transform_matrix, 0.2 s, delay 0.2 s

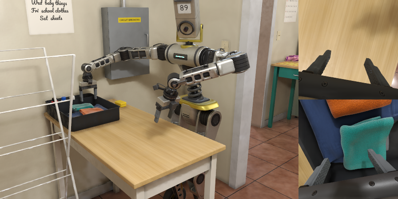R 476 -511 102, 1 0 -100, 100 1 1, 90. L 421 218 156, 2 -35 -94, -100 -6 0, 80. Base. Camera 1257 1225 631, -57 -77 -28, -80 60 -1
right matrix: -0.006 1.000 0.013 0.476 1.000 0.006 -0.002 -0.511 -0.002 0.013 -1.000 0.102; gripper: 0.090
left matrix: 0.052 -0.998 0.021 0.421 -0.937 -0.056 -0.346 0.218 0.346 -0.002 -0.938 0.156; gripper: 0.080
base: 0.000 0.000 0.000

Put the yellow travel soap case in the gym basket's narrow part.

right matrix: 0.002 0.996 -0.093 0.503 1.000 -0.002 -0.002 -0.516 -0.002 -0.093 -0.996 0.142
left matrix: 0.052 -0.998 0.020 0.421 -0.936 -0.056 -0.346 0.218 0.347 -0.001 -0.938 0.156
